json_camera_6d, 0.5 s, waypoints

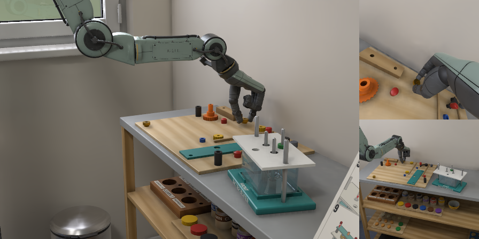R 207 -7 1594, 1 96 28, 95 -10 30, 7, tips 19 36 149, 22 73 150, 8 52 78, -13 50 70. Camera 477, -1 -96 -28
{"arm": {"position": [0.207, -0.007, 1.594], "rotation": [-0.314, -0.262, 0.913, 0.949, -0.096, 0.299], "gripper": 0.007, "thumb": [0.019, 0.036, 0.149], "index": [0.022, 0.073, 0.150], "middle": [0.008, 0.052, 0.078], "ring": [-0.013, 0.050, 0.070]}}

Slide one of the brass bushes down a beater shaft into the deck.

{"arm": {"position": [0.207, -0.033, 1.503], "rotation": [-0.314, -0.263, 0.912, 0.949, -0.096, 0.299], "gripper": 0.000, "thumb": [0.020, 0.048, 0.146], "index": [0.023, 0.062, 0.147], "middle": [0.008, 0.053, 0.076], "ring": [-0.013, 0.051, 0.068]}}
